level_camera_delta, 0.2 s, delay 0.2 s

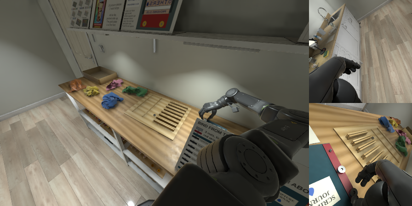R 364 539 508, 0 100 0, -98 0 21, 28, tips 15 25 124, 24 68 125, 6 68 125, -10 40 66, -22 39 60. L -474 276 -138, 0 100 0, 96 0 -29, 96, tips 15 12 123, 21 -106 124, 4 -106 125, -13 -107 122, -28 -104 102. Base. Head -43 39. Camera 620, 0 62 78, 100 0 0

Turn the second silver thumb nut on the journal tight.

R502500500500485500500t500500500i500501501m500500500r500500500l500500500 L500500500 B500500500 E501500
